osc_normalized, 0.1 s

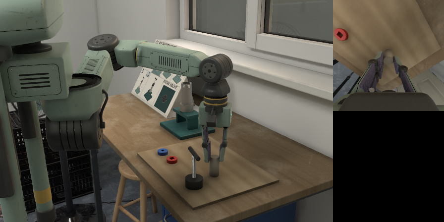R 586 105 77, 0 0 -100, 91 -42 0, 26. Base. Camera 297 -806 540, 16 93 -33, 98 -18 -3

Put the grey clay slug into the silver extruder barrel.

[-0.002, 0.017, 0.037, 0.000, 0.001, 0.015, 0.61, 0.000, 0.000, 0.000]
